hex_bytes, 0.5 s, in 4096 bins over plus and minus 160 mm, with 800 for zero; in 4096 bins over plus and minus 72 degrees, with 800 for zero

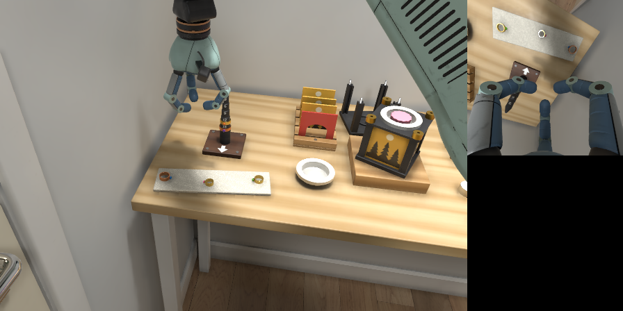R -64 402 679, 0 100 1, -97 0 26, 29, tips 0 -23 133, 20 11 132, -19 11 132. Base. Camera 546, 2 61 79, 100 -3 0

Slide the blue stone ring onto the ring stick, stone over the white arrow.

B709E7C1D8027FA441CA7800800800800800800800800800800800800
